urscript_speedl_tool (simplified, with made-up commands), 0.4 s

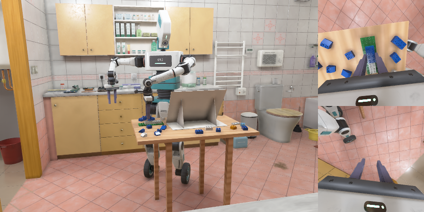R -437 370 2084, 0 100 0, -80 0 -60, 46. L -90 411 1674, -2 100 8, -20 -8 98, 31. Base. Camera 475, 0 19 98, 100 1 0

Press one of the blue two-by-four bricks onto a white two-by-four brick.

right: speedl(in_tool([0.000, 0.000, 0.000, 0.00, 0.00, 0.00]), a=5)
right: rq_move(163)
left: speedl(in_tool([0.000, -0.006, 0.042, -0.01, -0.01, 0.00]), a=5)
left: rq_move(255)
set_base([0.000, 0.000, 0.000])
